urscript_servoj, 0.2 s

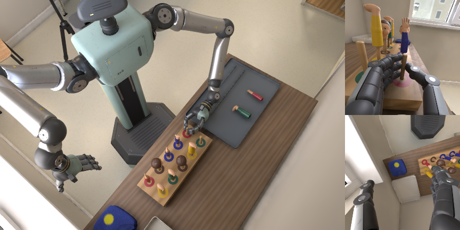R joints -5 141 11 103 -77 50 27, 431 -441 462, 0 0 -100, 0 100 0, 126, tips 0 -75 145, 23 74 147, 0 74 147, -23 74 147. L joints 47 57 -106 98 23 38 142, 435 78 86, 22 -97 -5, -97 -22 3, 6, tips 0 14 145, 23 -8 146, 0 -9 147, -23 -10 146. Torso joints 770. Base. Camera 882 -292 1454, -37 24 -90, 64 76 -6
servoj([-0.0938, 2.4631, 0.1905, 1.7977, -1.3390, 0.8652, 0.4707]) # right
rq_move(0) # right
set_thumb([0.000, -0.075, 0.145]) # right
set_index([0.023, 0.074, 0.147]) # right
set_middle([0.000, 0.074, 0.147]) # right
set_ring([-0.023, 0.074, 0.147]) # right
servoj([0.8175, 0.9881, -1.8513, 1.7018, 0.4007, 0.6636, 2.4774]) # left
rq_move(243) # left
set_thumb([0.000, 0.014, 0.145]) # left
set_index([0.023, -0.008, 0.146]) # left
set_middle([0.000, -0.009, 0.147]) # left
set_ring([-0.023, -0.010, 0.146]) # left
set_torso([0.770])
set_base([0.000, 0.000, 0.0000])

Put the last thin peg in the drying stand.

servoj([0.8173, 0.9883, -1.8522, 1.7028, 0.3990, 0.6614, 2.4760]) # left
rq_move(238) # left
set_thumb([0.000, 0.015, 0.145]) # left
set_index([0.023, -0.009, 0.146]) # left
set_middle([0.000, -0.010, 0.147]) # left
set_ring([-0.023, -0.011, 0.146]) # left
set_base([0.000, 0.000, -0.0004])
